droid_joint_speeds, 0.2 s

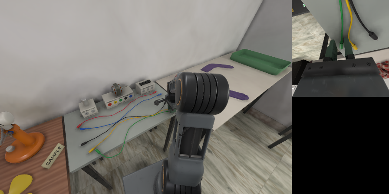R joints 27 15 117 -8 45 69, 411 -197 29, 1 -11 -99, 100 0 2, 22. Torso joints 336. Base. Camera 18 137 589, 68 -26 -68, -36 -93 0

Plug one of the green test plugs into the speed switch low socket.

[0.00, 0.07, 0.02, -0.01, -0.09, 0.02, 0.76, 0.000, 0.000, 0.000, 0.00]
